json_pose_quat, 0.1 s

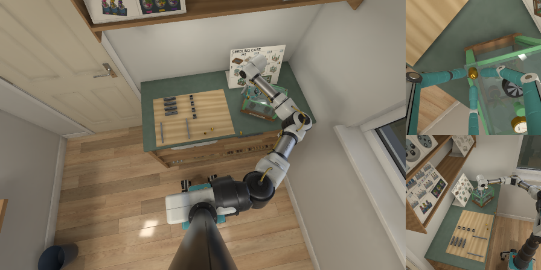R 625 -438 214, -1 -11 -99, 26 -96 11, 28, tips 0 -20 199, 18 10 199, -17 11 199. Base. Camera 33 -20 1160, 35 -6 -93, -17 -99 0
{"arm": {"position": [0.625, -0.438, 0.214], "rotation": [0.056, 0.990, 0.132, -0.013], "gripper": 0.028, "thumb": [0.000, -0.020, 0.199], "index": [0.018, 0.010, 0.199], "middle": [-0.017, 0.011, 0.199]}, "base": [0.000, 0.000, 0.000]}

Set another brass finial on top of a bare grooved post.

{"arm": {"position": [0.622, -0.431, 0.252], "gripper": 0.029, "thumb": [0.000, -0.021, 0.199], "index": [0.017, 0.010, 0.199], "middle": [-0.018, 0.010, 0.199]}}
